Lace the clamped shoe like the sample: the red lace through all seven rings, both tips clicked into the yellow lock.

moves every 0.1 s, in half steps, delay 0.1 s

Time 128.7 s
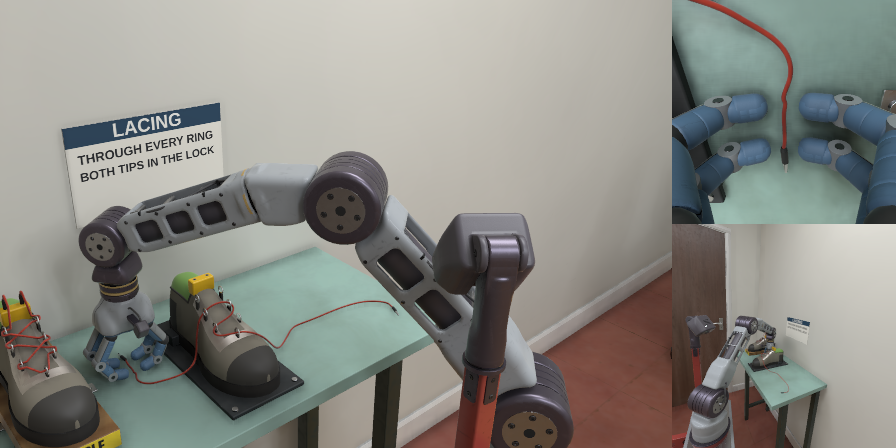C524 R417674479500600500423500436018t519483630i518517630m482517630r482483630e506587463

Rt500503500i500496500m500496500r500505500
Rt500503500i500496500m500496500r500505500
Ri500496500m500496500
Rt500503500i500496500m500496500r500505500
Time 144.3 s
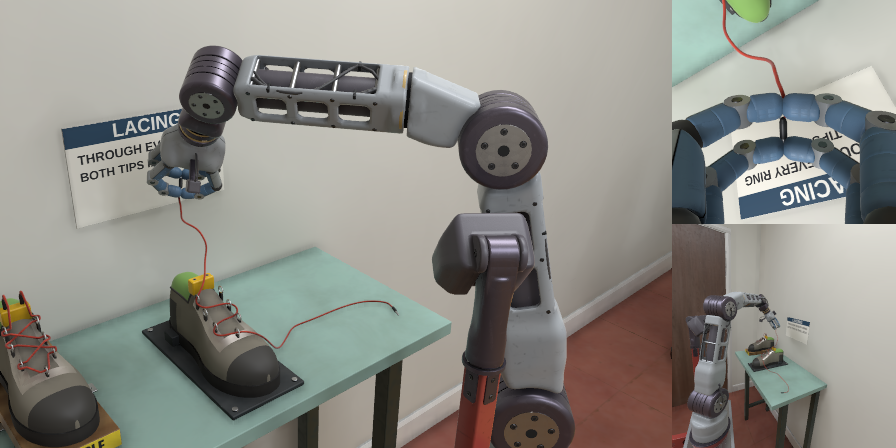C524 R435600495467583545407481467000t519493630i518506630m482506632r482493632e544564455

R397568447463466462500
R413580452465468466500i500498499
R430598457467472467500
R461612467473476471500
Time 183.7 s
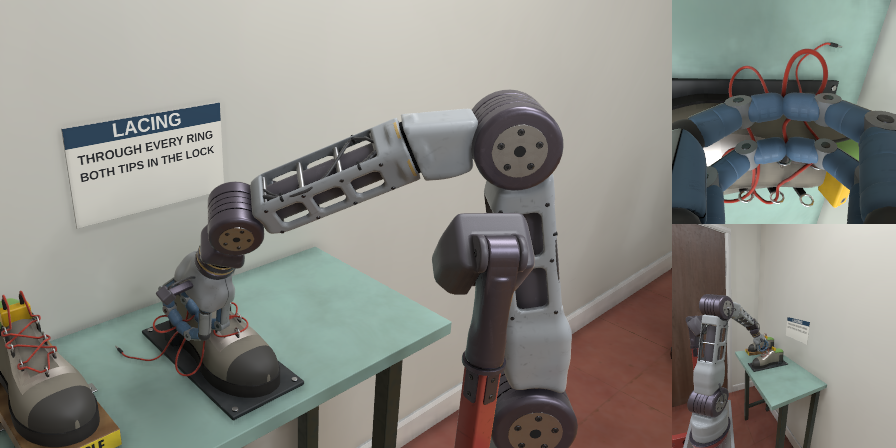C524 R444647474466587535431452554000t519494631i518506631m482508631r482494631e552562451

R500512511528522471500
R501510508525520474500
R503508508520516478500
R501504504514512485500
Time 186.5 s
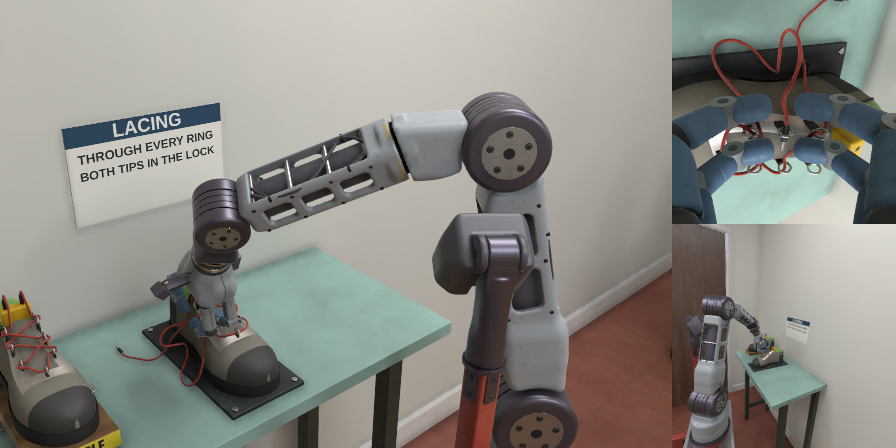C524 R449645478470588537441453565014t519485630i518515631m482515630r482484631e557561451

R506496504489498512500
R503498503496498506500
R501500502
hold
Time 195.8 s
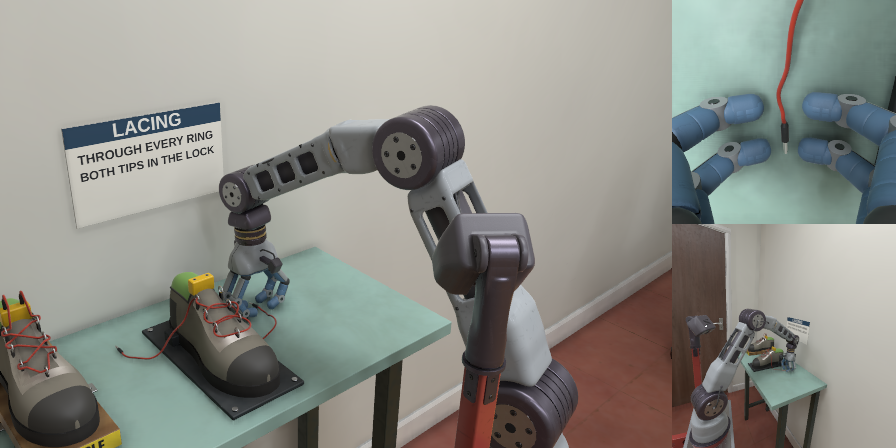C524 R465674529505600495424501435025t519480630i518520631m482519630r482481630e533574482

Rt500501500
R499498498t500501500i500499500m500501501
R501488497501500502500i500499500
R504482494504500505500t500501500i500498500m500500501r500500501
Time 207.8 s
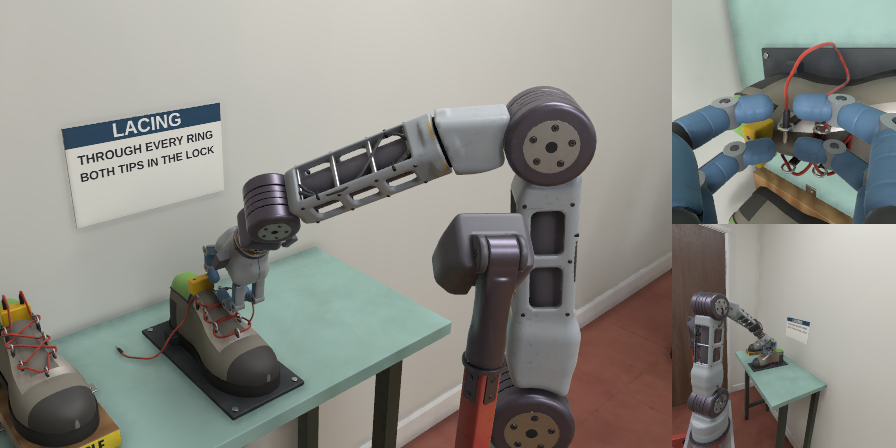C524 R457641494464579550549561438012t518486631i518514631m482514631r482486631e568559452

R512496509498504488500t500498500i500502500m500501500r500498500
R522494515498506475500t500496500i500504500m500504500r500496500
R519502519496504476500
R508512516497502484500r500498500
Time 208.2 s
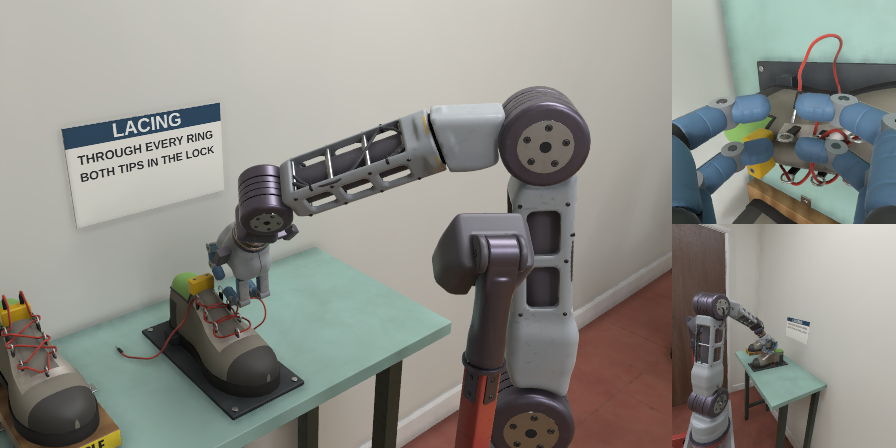C524 R460640496474583549554554436019t518482631i518517631m482517631r482483631e566560452

R500518513499502492500
R494516508
R496510506
hold
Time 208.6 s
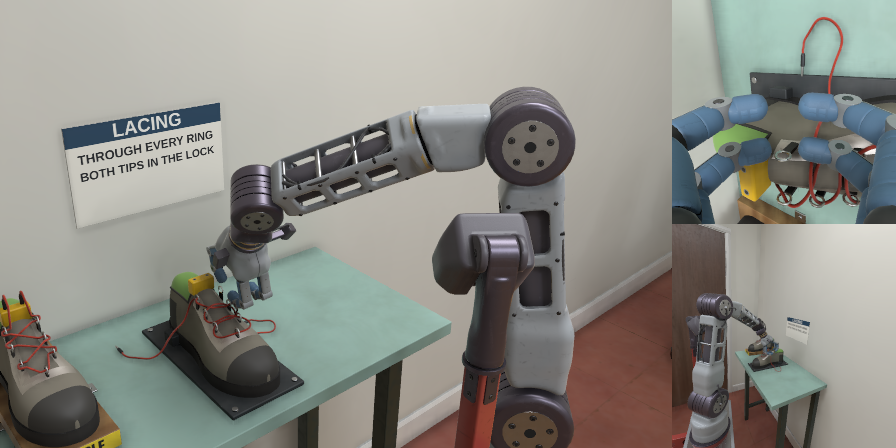C524 R460643498478584549556552435020t518482631i518518631m482518631r482482631e562560453

hold
hold
Rt500504500i500497500m500497500r500503500
Rt500506500i500495500m500495500r500505500
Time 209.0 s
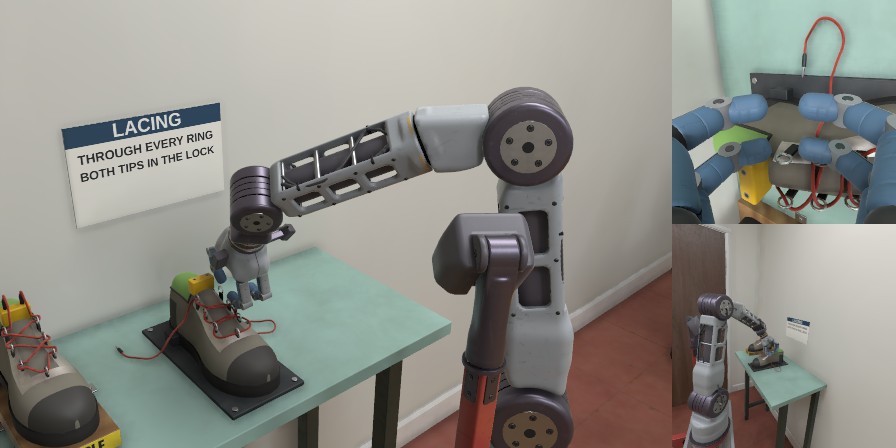C524 R460643498478584549556552435019t518483631i518518631m482518631r482483631e562560453

Rt500506500i500495500m500495500r500505500
Rt500504500i500495500m500494500r500505500
Rt500503500i500495500m500494500r500505500
Rt500503500i500495500m500494500r500505500
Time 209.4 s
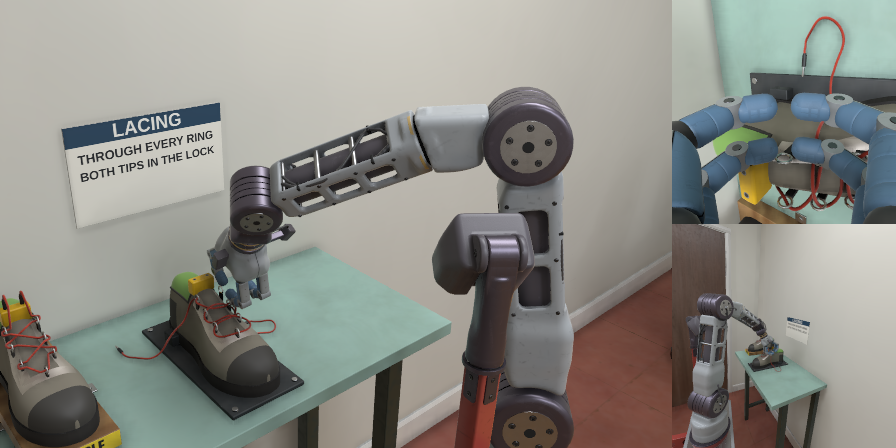C524 R460643498478584549556552435006t518489631i518511631m482511631r482489631e562560453

Rt500503500i500495500m500494500r500505500
Rt500504500i500495500m500494500r500505500
Rt500504500i500495500m500494500r500505500
Rt500504500i500495500m500494499r500506500
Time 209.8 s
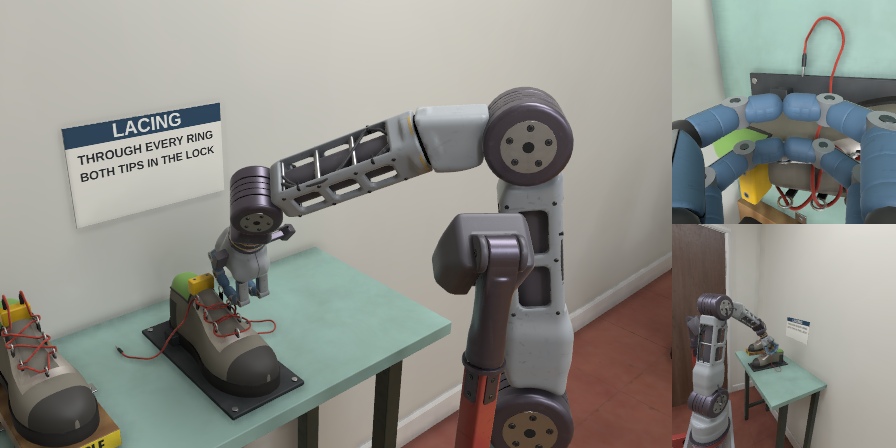C524 R460643498478584549556552435000t518493631i518506631m482506632r482493632e562560453

Rt500505499i500494499m500494498r500506499
Rt500506499i500494499r500507498
Rt500502498i500496498m500495497r500504497
Rt500507494i500488492m500487492r500512492
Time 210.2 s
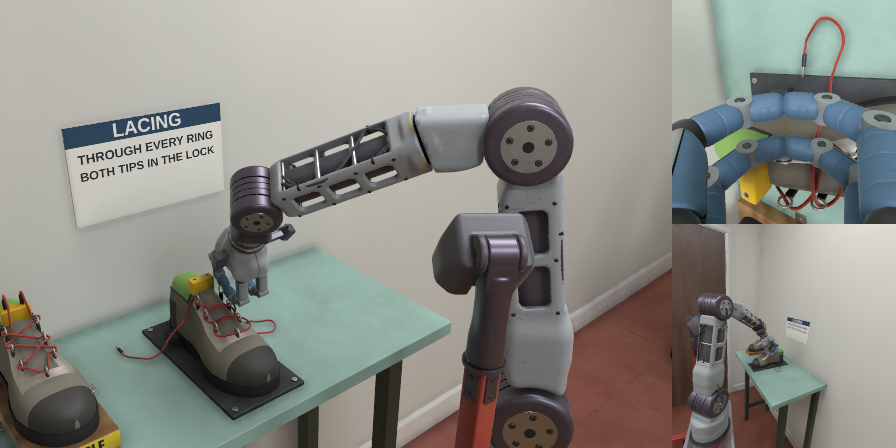C524 R460643498478584549556552435000t518494633i518506633m482506633r482494633e562560453

Rt500513490i500480485m500479485r500520485
Rt500518486i500474478m500472477r500527478
R498498501t500518486i500474478m500473477
hold
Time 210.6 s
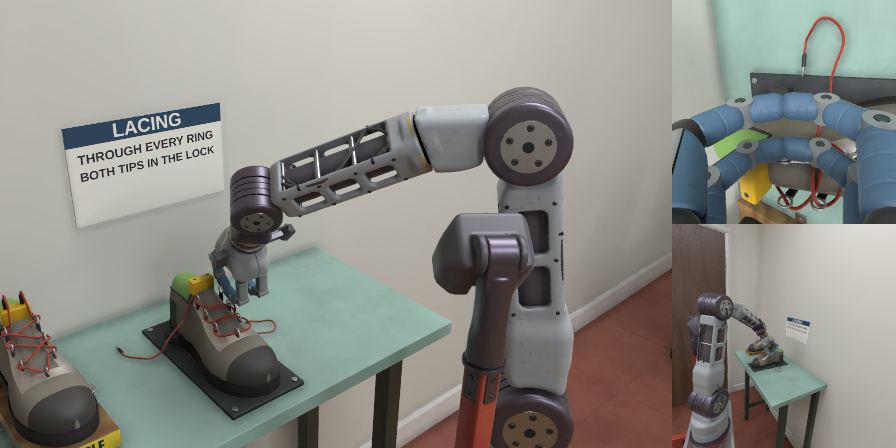C524 R460643498478584549556552435000t518495631i518505632m482504632r482495632e562560453

hold
hold
hold
Rt500514488i500477482m500478481r500522482
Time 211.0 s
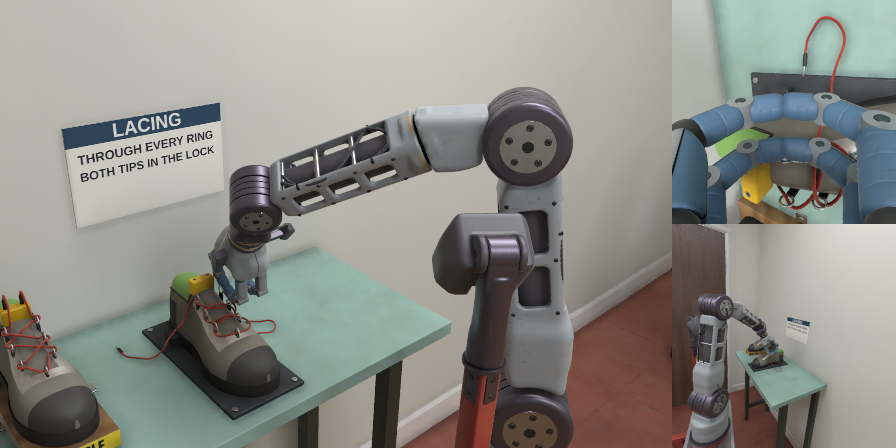C524 R460643499478584549556552435000t518495631i518505632m482504632r482495632e562560453

Rt500502495i500492492m500493492r500508492
Rt500490499i500508498m500509498r500491498
Rt500486500i500514499m500514499r500486499
Rt500489502m500516500r500487501
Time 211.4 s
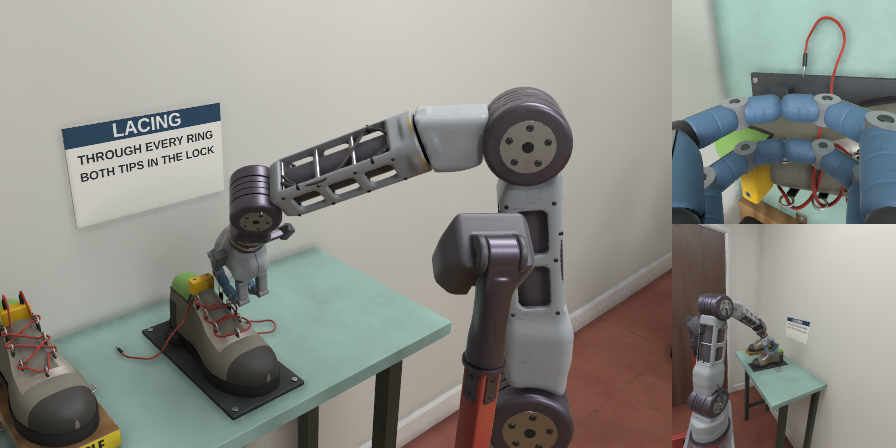C524 R460643499478584549556552435008t518487630i518510629m482511630r482489629e562560453

Rt500494500m500512501
Rm500504501
Rm500499500
Rm500498500
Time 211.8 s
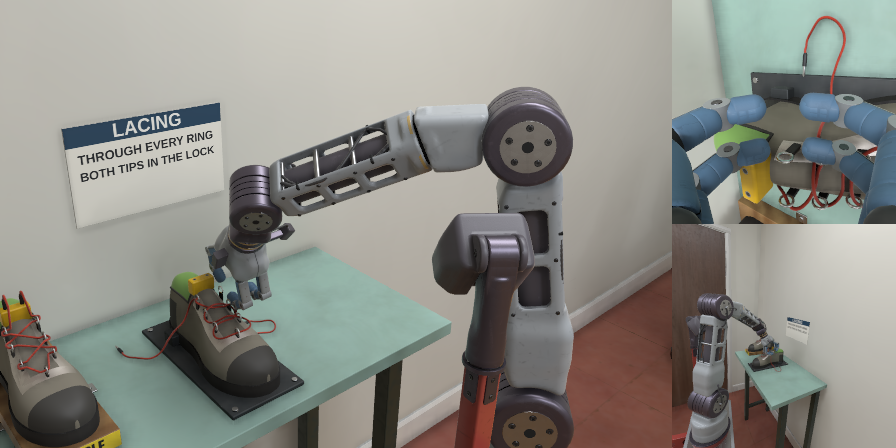C524 R460643499478584549556552435022t518481630i518519630m482520631r482481630e562560453

hold
hold
hold
R501496497
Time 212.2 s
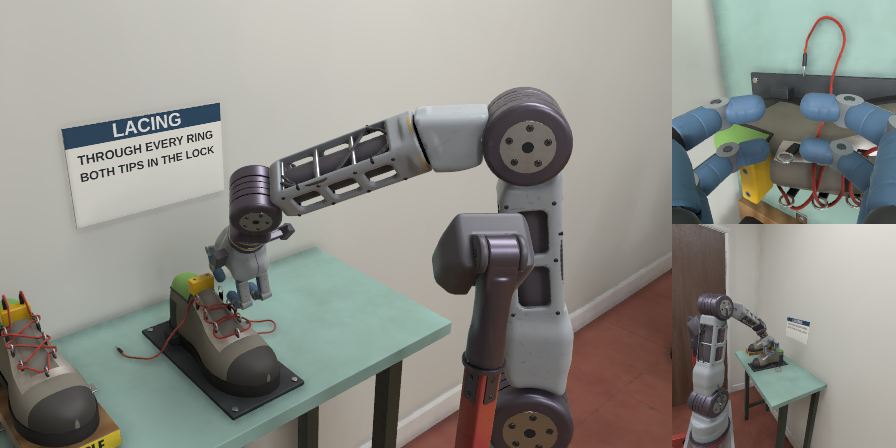C524 R460643499478584549556552435023t518480630i518519630m482519630r482481630e562560453

R504488492
R504482488498498501500
R502482487496498501500
R495486485494496506500
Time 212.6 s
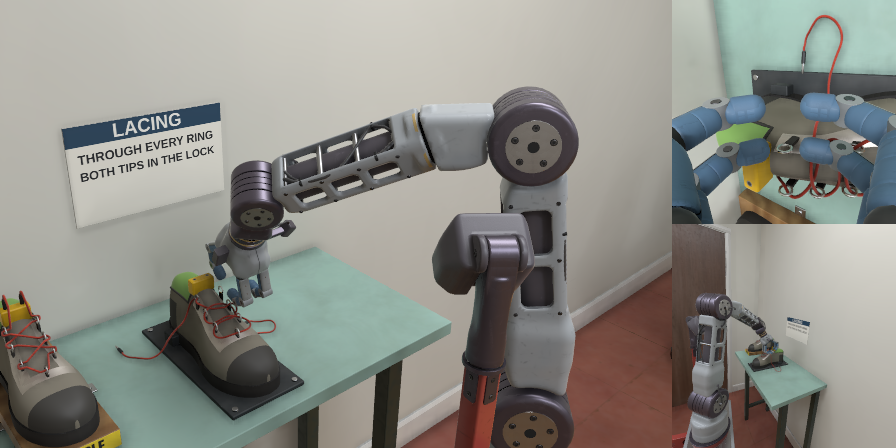C524 R460640496477585548556552435023t518480630i518519630m482519630r482481630e564560452

R485492482491492512500
R481498481488488513500
R481502483488488513500
R488502489491492510500
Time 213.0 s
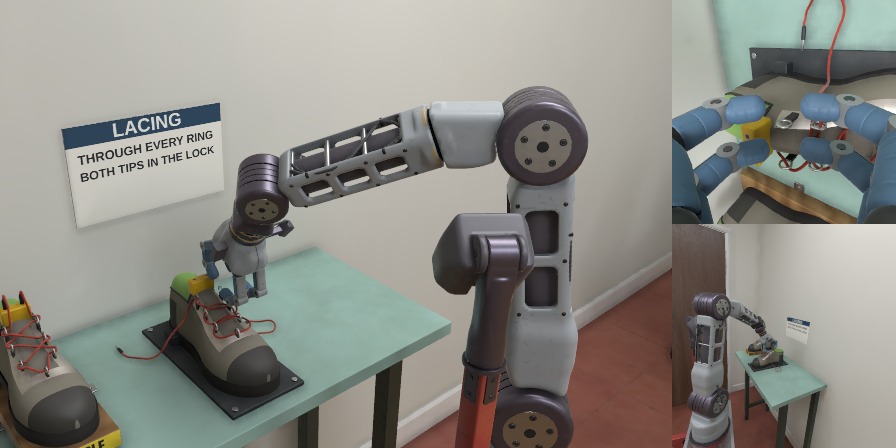C524 R457640493467586540556551435023t518480630i518519630m482519630r482481630e567559452

R494500494
hold
hold
R503498503
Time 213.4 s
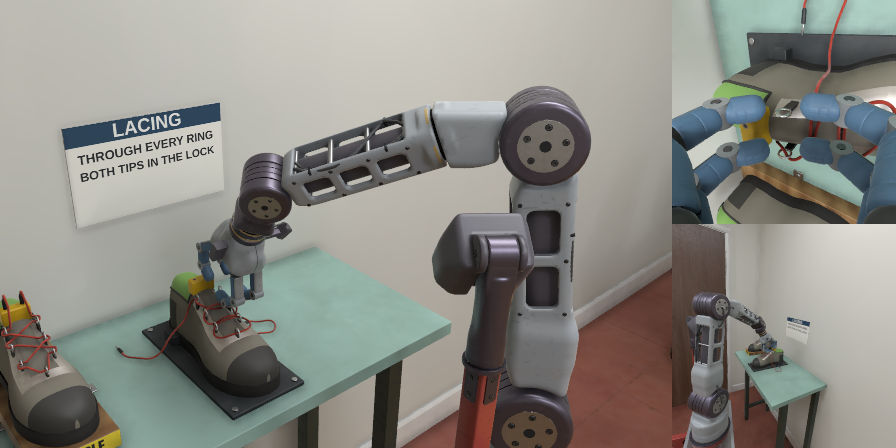C524 R456640492465586537556551435023t518480630i518519630m482519630r482481630e567559452

R518490509497500499500t500501500i500498500m500498500r500502500
R535482522491502493500t500504499i500494498m500494498r500506498
R547494549478506480500t500501500i500498500m500498500r500502500
R548518574466508470500i500501501m500501501r500499501
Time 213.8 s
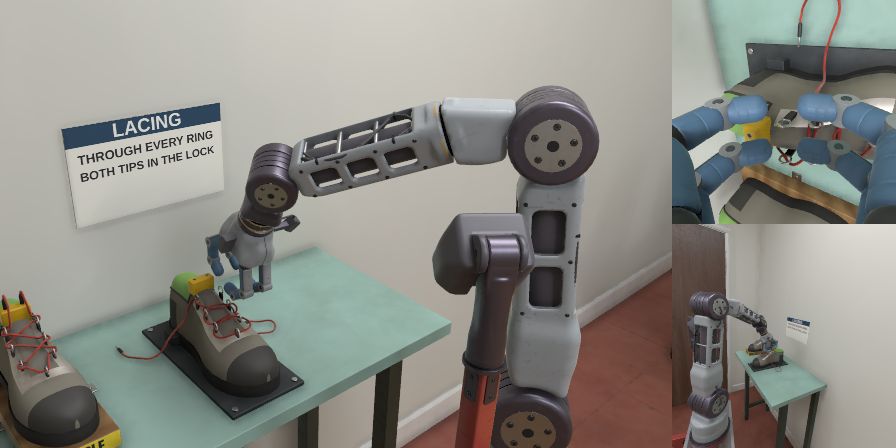C524 R462637496470590532558544431017t518483630i518515629m482516629r482484629e569559452

R529552587459508463500
R508576584459508463500
R494592568466506470500i500501500
R492588549476506479500
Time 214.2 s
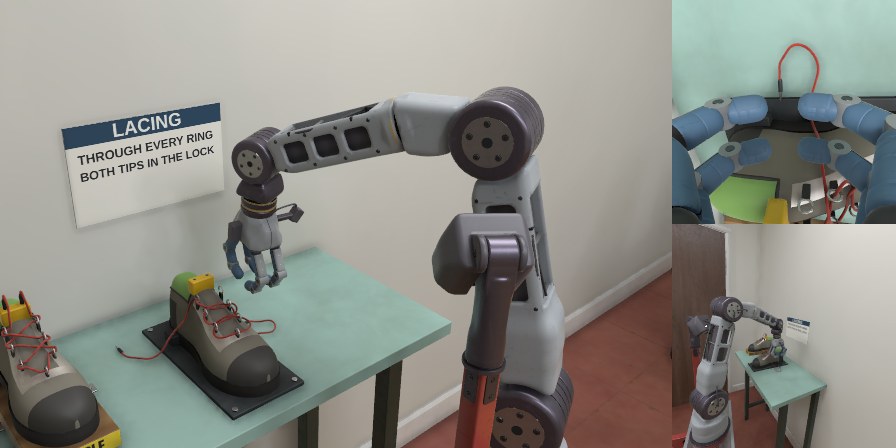C524 R466651512494600506560509421020t518482630i518518631m482518631r482482631e550563465

R492580526487504488500
R493570509495502493500
R495554498499500498500
R495542498
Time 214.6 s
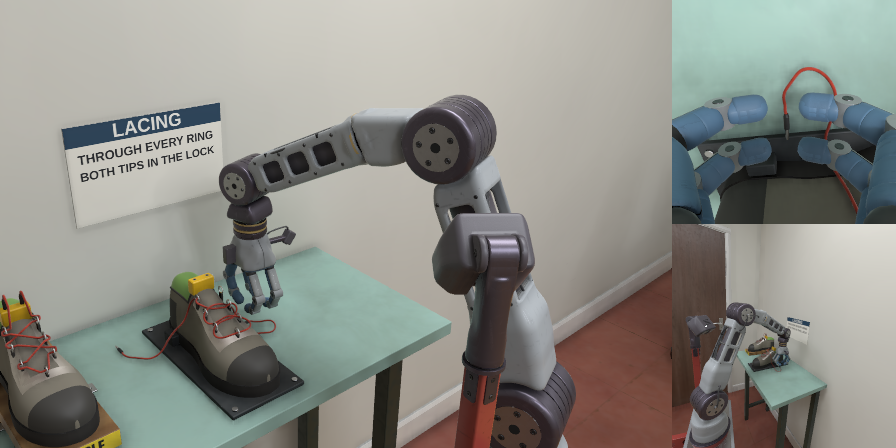C524 R465666515500600500559500419020t518482630i518518631m482518631r482482631e540568472

R497522499
R499508498
hold
hold
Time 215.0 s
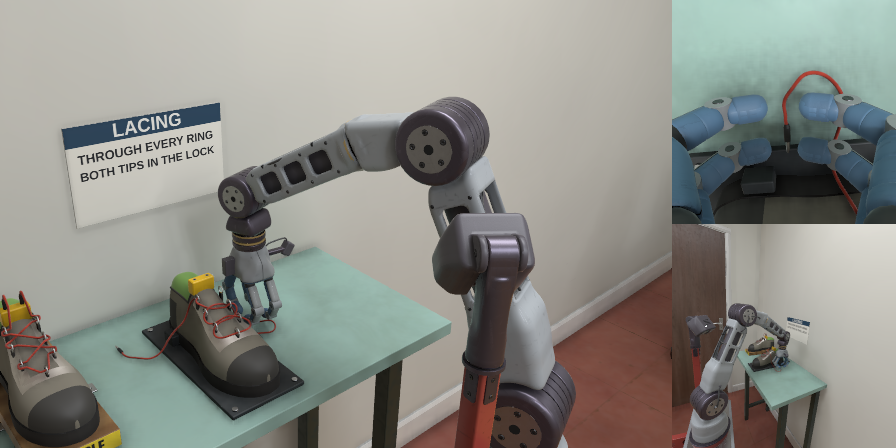C524 R464669515500600500559500419020t518482630i518518631m482518631r482482631e539568472

R504510501501506497500
R506520500502512495500
R506524500502510495500
R503520501503506497500
R502514499
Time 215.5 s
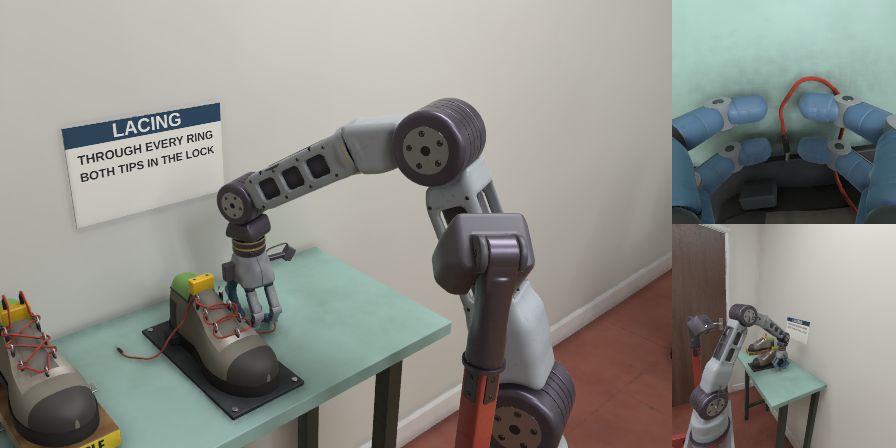C524 R465672515503600501554500416020t518482630i518518631m482518631r482482631e538569472

R500512500
hold
hold
hold
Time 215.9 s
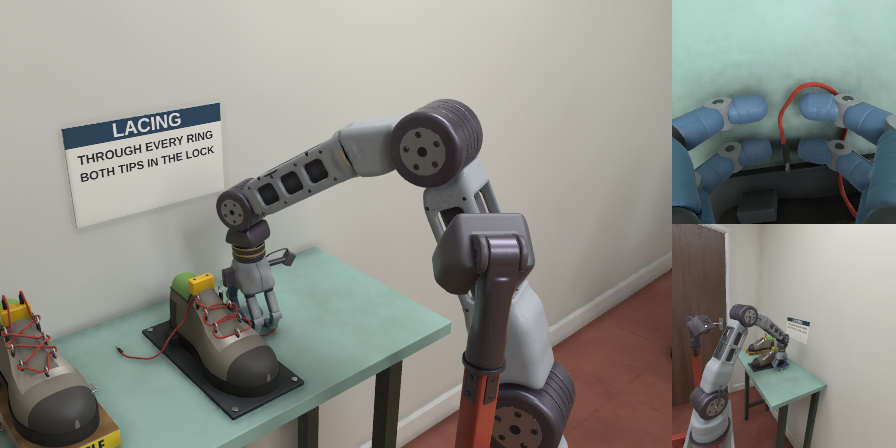C524 R465674515503600502554500416020t518482630i518518631m482518630r482482630e537569473

Rt500504500i500496500m500497500r500503500
Rt500505500i500495500m500495500r500505500
Ri500495500
Rt500503501i500495500m500496501r500504501
Rt500503501i500495500m500496501r500504501
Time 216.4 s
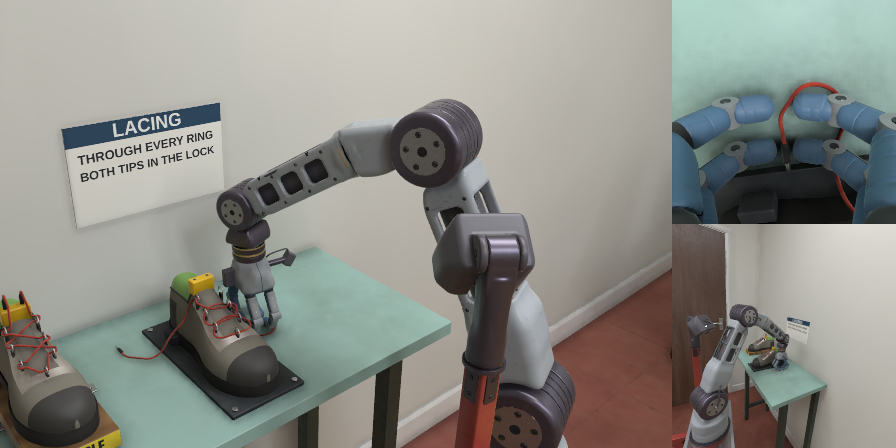C524 R465674515503600502554500416010t518487630i518513631m482513630r482487630e537569473

Rt500503500i500495500m500496501r500504501
Rt500504500i500495500m500495500r500505500
Rt500504500i500495500m500495500r500505500
Rt500504500i500495500m500501500r500499500
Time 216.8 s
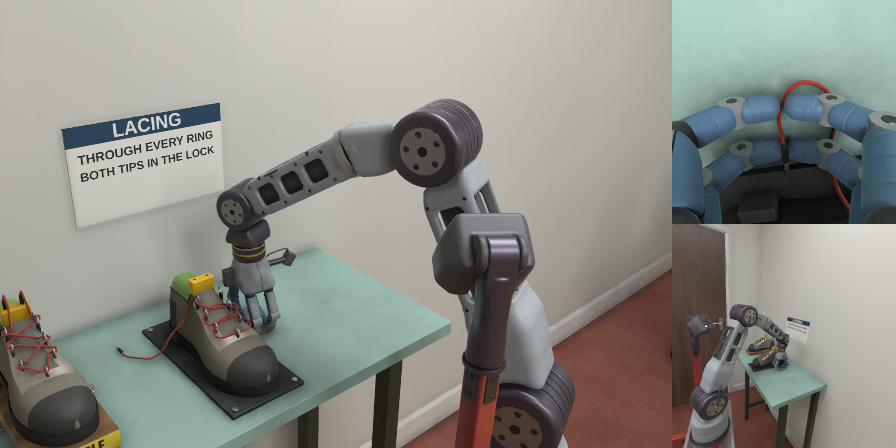C524 R465674515503600502554500416000t518491631i518507631m482509631r482491631e537569473

Rt500504500i500495500m500501500r500499500
Rt500505499i500494499
Rt500501499i500498499
Rt500506495i500490493m500491495r500509495
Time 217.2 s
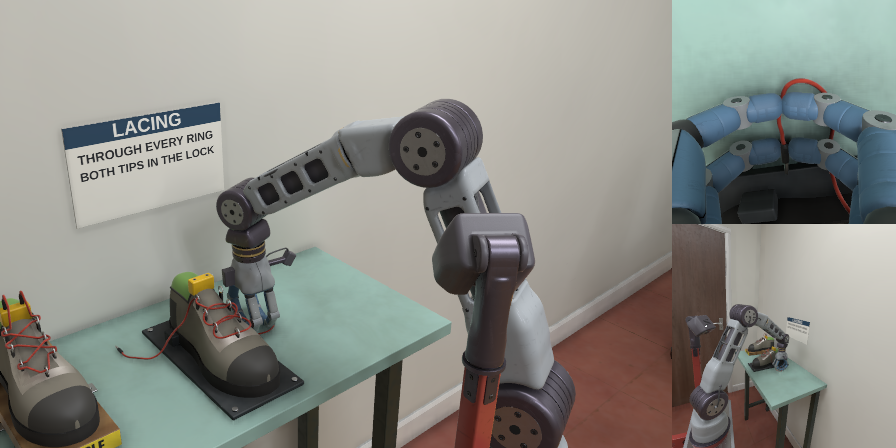C524 R465674515503600502554500416000t518492632i518506632m482510631r482490631e537569473

Rt500512491i500482487m500483490r500517490
Rt500516488i500477481m500479485r500521485
Ri500477482m500481487
Rr500517488
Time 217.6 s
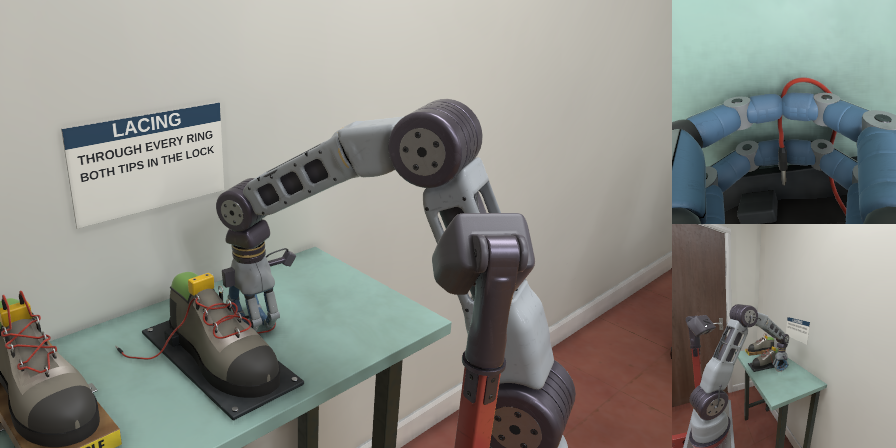C524 R465674515503600502554500416000t518493631i518506631m482505628r482495628e537569473

hold
hold
hold
R500496500
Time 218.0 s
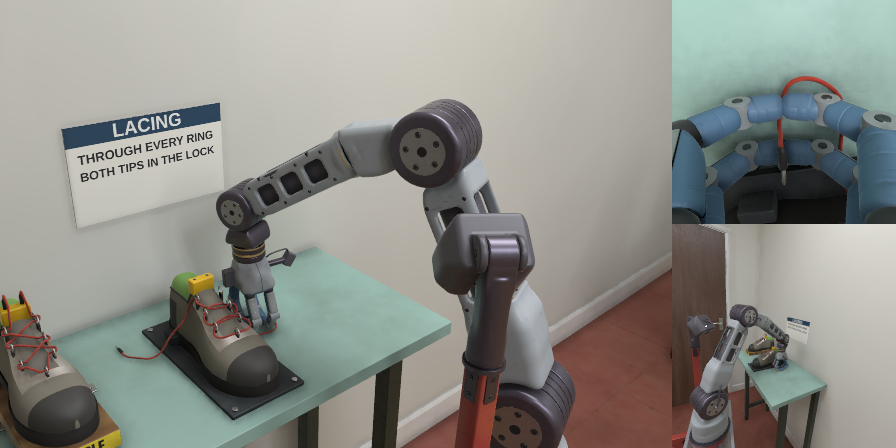C524 R465674515503600502554500416000t518493631i518505631m482505628r482495628e537569473

R500488500
R500482500m500483488
R500478500
R500478500
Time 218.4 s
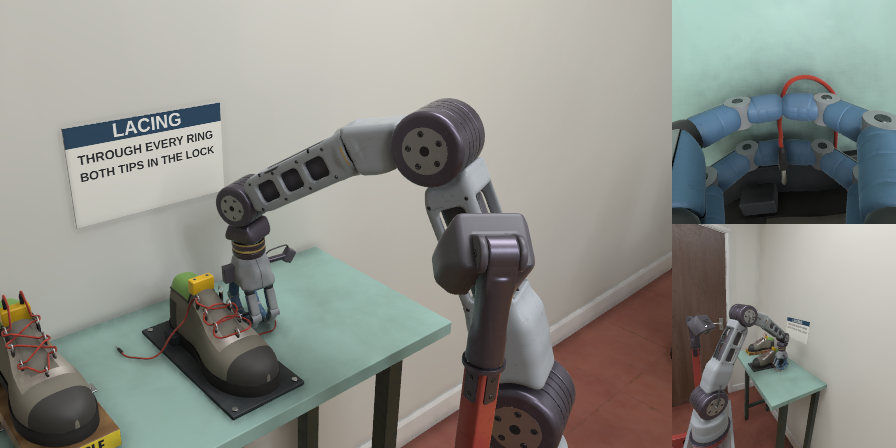C524 R465671515503600502554500416000t518493631i518505631m482505628r482495628e538569472

R500480500
R500488500
hold
hold
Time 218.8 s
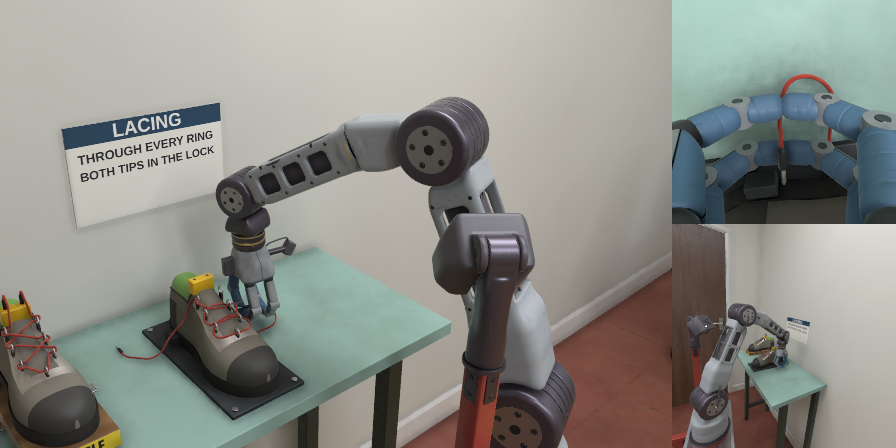C524 R465668515503600502554500416000t518493631i518505631m482505628r482495628e539568472

hold
R505500507500514500500
R510498516500528500500
R515498524500544500500
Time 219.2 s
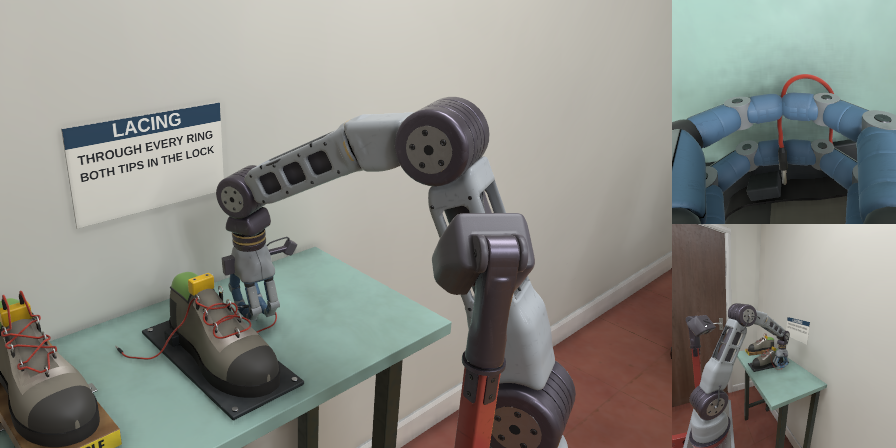C524 R466668516503600502546500411000t518493631i518505631m482505628r482495628e540568472

R514498527499558498500
R512502528497568499500
R509506525497574499500
R505508520499572498500
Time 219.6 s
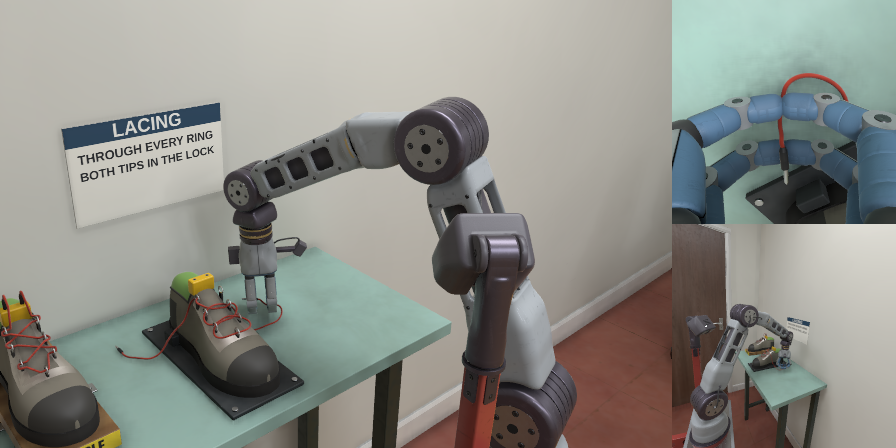C524 R469668521504600498502498400000t518493631i518505631m482505628r482495628e539569475

R499510515499566498500
R496514512499554498500
R495516510499540498500
R492518507500522500500
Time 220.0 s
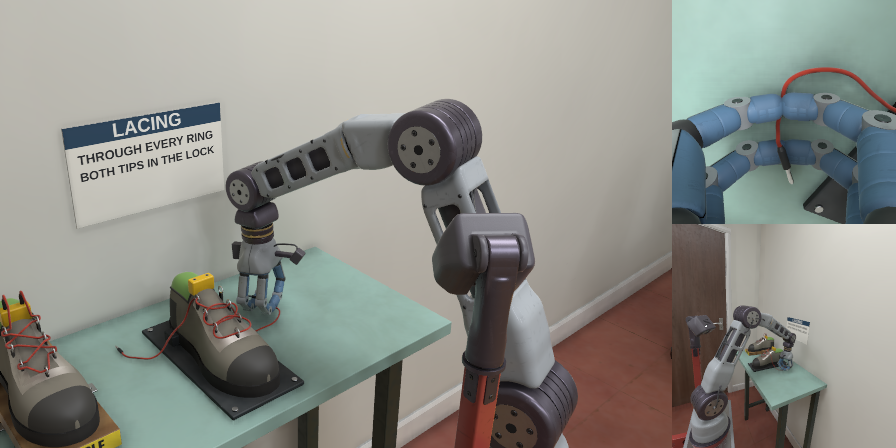C524 R468671524505600496464498407000t518493631i518505631m482505628r482495628e537571478

R493516505
R494512502500502500500
R498504501
hold
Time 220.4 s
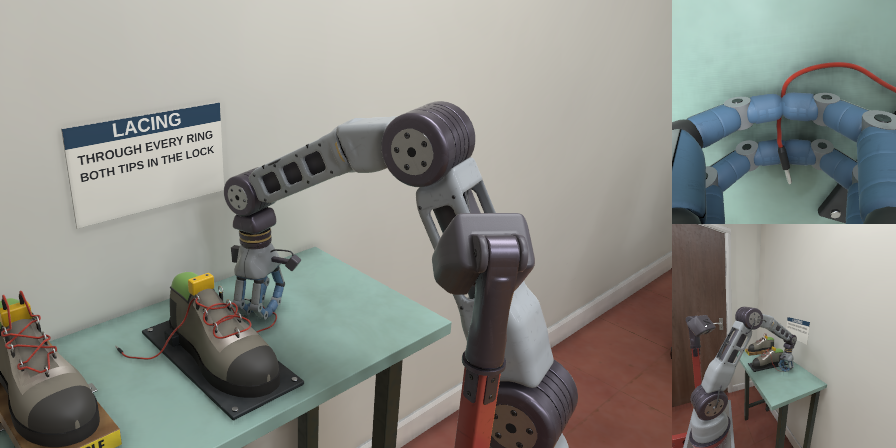C524 R467673525505600496460498408000t518493631i518505631m482505628r482495628e535572479

hold
Rm500483489
Rt500508493i500486489m500491494r500510494
Rt500497497i500501496m500504499r500496499
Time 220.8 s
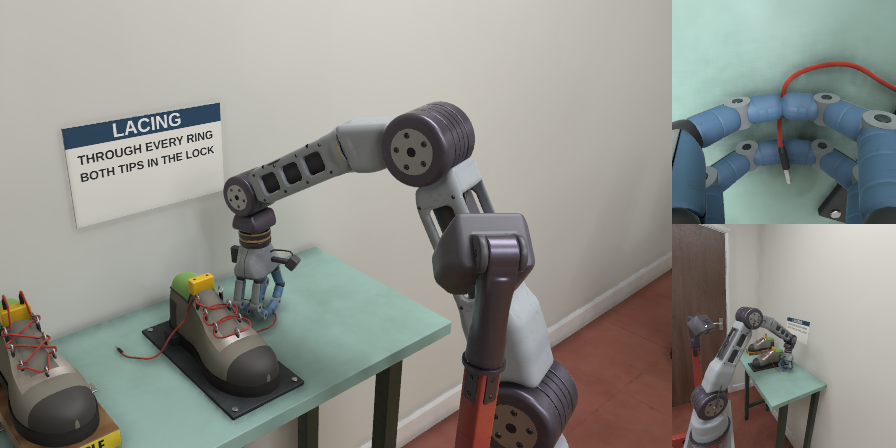C524 R467673525505600496460498408000t518493631i518505631m482505628r482495628e535572479

Rt500489499i500512499m500512502r500488502
Rt500489500i500514500m500512503r500488502
hold
Rt500497501i500505501
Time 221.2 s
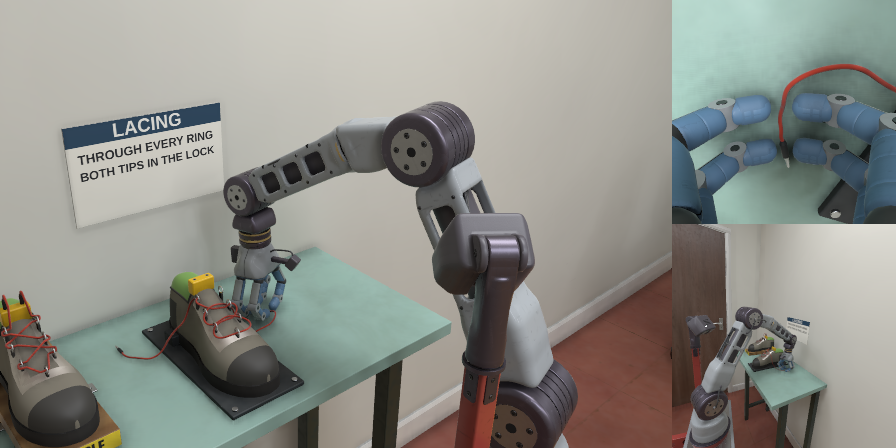C524 R467673525505600496460498408019t518482630i518517630m482516630r482484630e535572479

Ri500501500
Rt500501500
hold
R500498500
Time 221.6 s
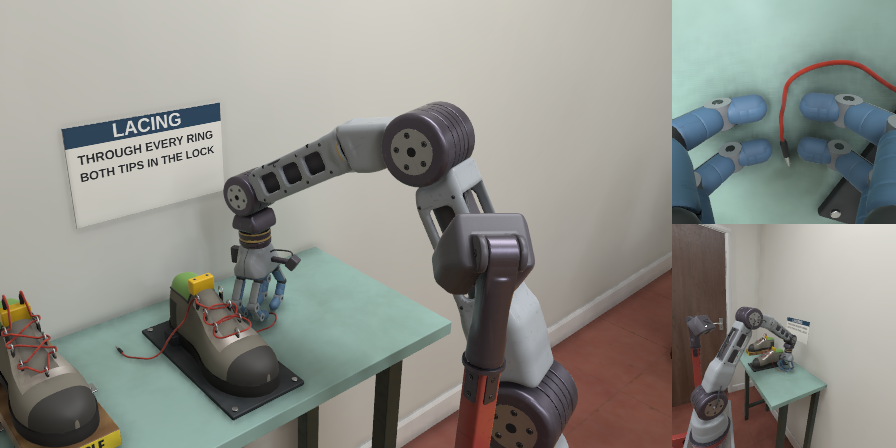C524 R467673525505600496460498408021t518482631i518518630m482518631r482483630e535572479

R498490501
R494482502503500503500
R487482507506500506500
R482488509507500508500
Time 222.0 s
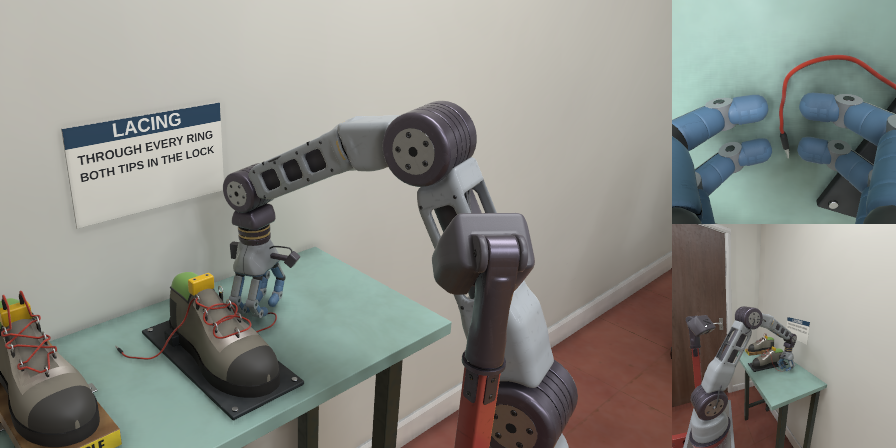C524 R466670525503600498460499408020t518482630i518518630m482518631r482483630e536571478

R485496505
R492498503501500504500
hold
hold
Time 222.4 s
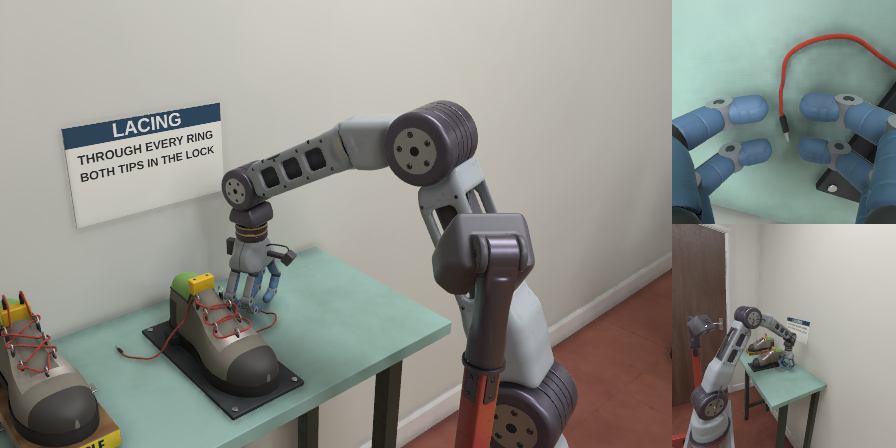C524 R464670526500600500460500408020t518482630i518518630m482518631r482483630e537571478

R513508495500498500500
R523514492500494500500
R523516492
R513516495500496500500
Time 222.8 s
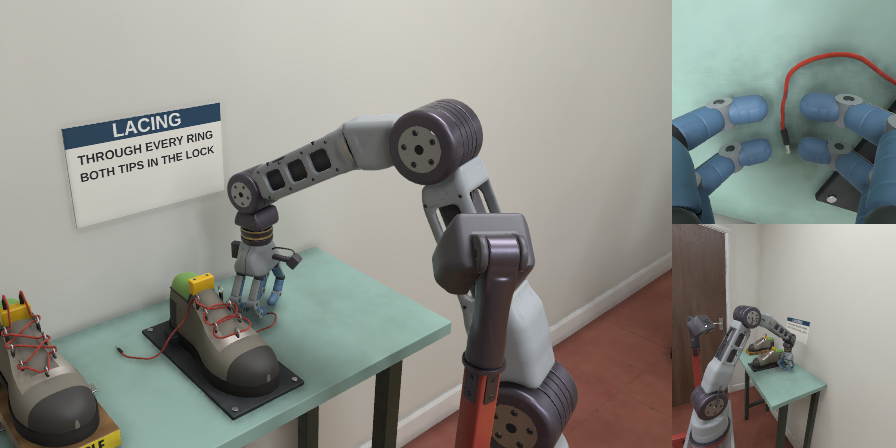C524 R467672525500600500463500407020t518482630i518518630m482518631r482483630e538570477

R508514497
R502512499
R500508500
hold
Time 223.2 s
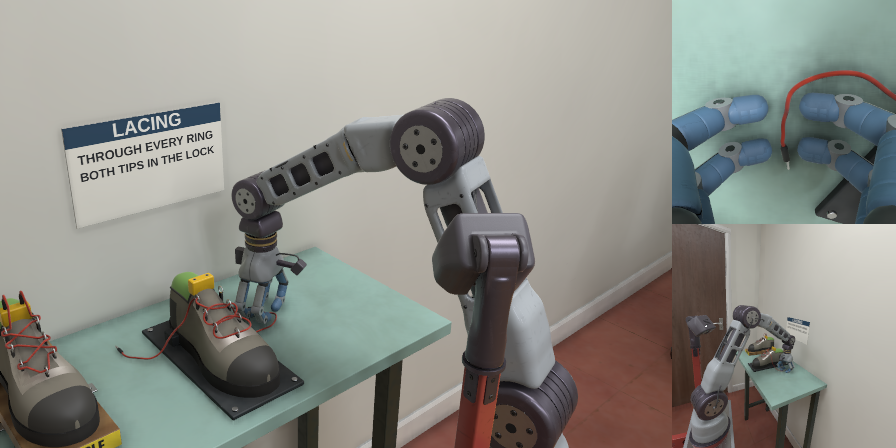C524 R468674525500600500463500407020t518482630i518518630m482518630r482483630e538570477

hold
Rt500503500i500497500m500497500r500503500
Rt500505500i500496500m500495500r500504500
Ri500496500r500504500
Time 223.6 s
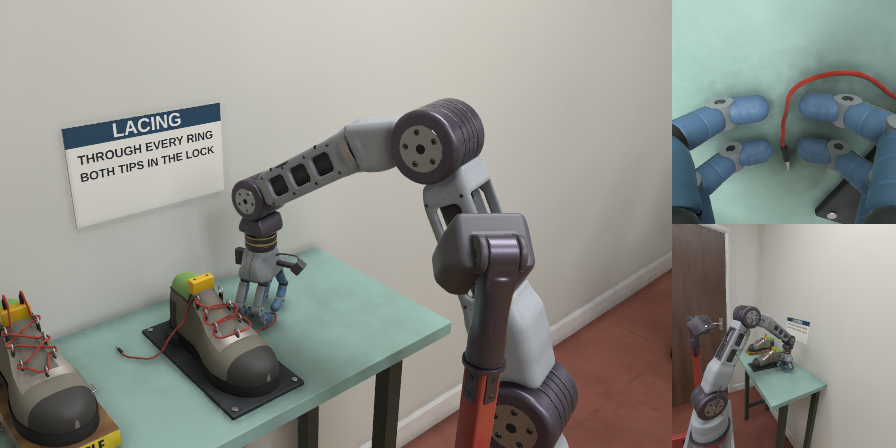C524 R468674525499600500463500407015t518485630i518516630m482515630r482485630e538570477

Rt500503501i500496501m500496501r500504501
Rt500503501i500496501m500496501r500504501
Ri500496500m500496500r500504500
Rt500503500i500495500m500495500r500505500
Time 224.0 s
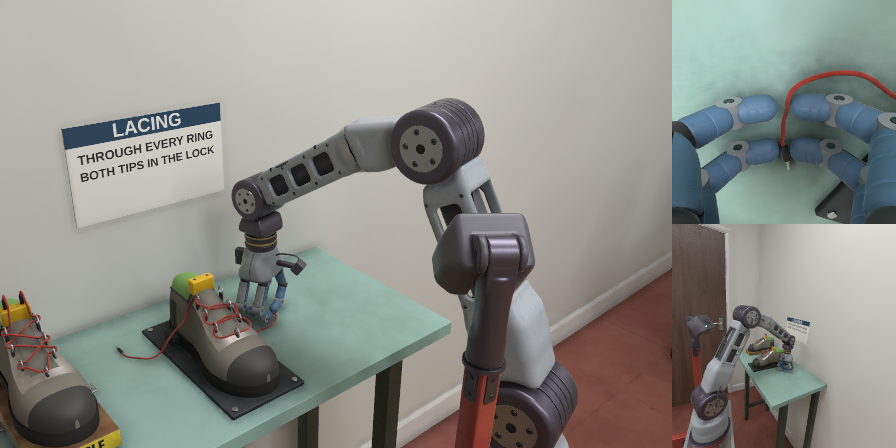C524 R468674525499600500463500407007t518489631i518512630m482510631r482489631e538570477

Rt500503500i500495500m500495500r500505500
Rt500504500i500495500m500501500r500499500
Rt500504500i500495500m500501500r500499500
Rt500504500i500495500
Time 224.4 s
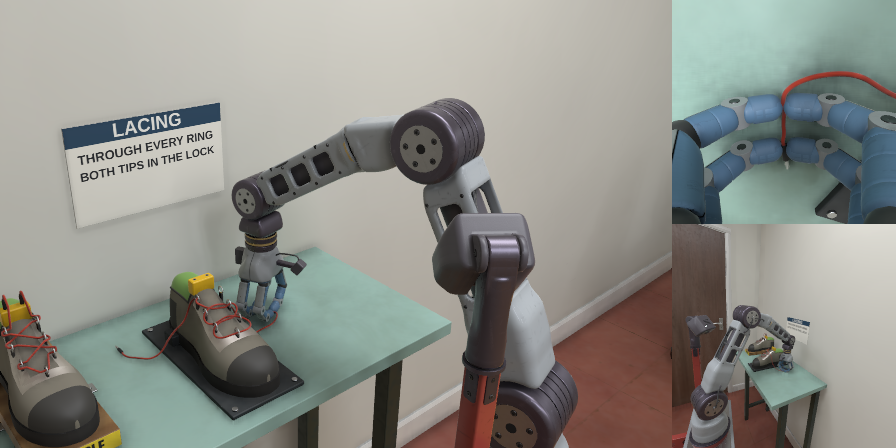C524 R468674525499600500463500407000t518492631i518507631m482510631r482490631e538570477

Rt500504500i500495500
Rt500502498i500495497m500495498r500505498
Rt500508494i500487491m500487492r500513492
Rt500513490i500480485m500480487r500520487
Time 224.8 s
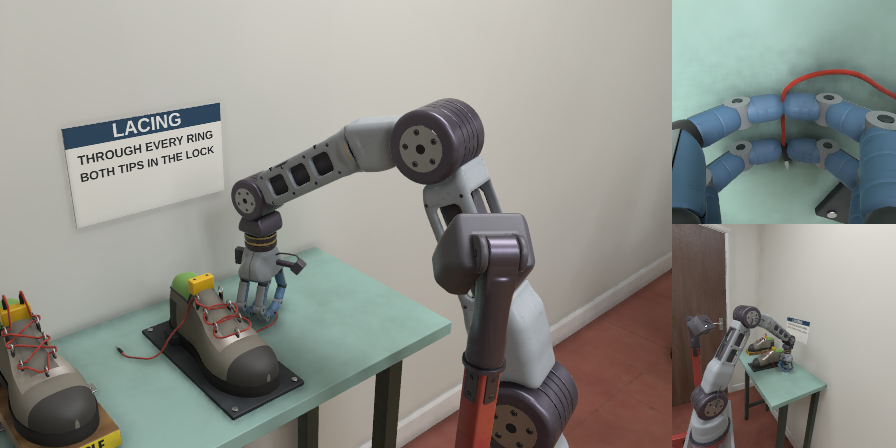C524 R468674525500600500463500407000t518493630i518506630m482508630r482491630e538570477

Rt500514490i500479484m500480485r500521485
Rm500480486r500520486
hold
hold
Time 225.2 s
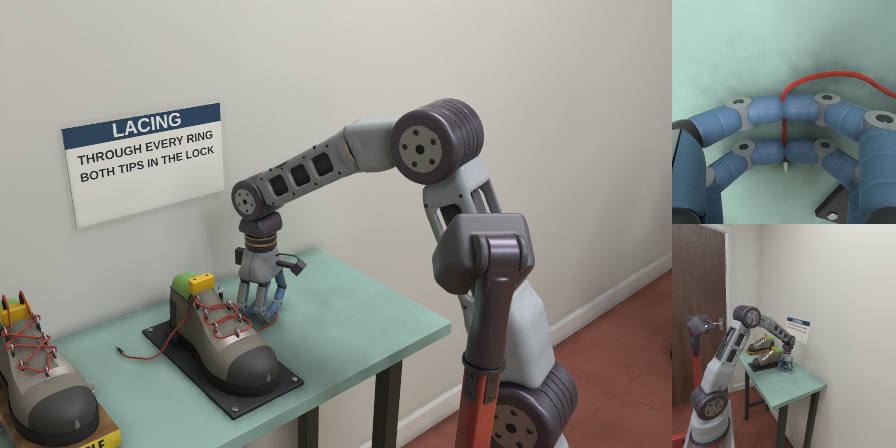C524 R468674525500600500463500407000t518494630i518505630m482507629r482493629e538570477

hold
R500496500
R500490500
R500482500
R500478500
R500476500
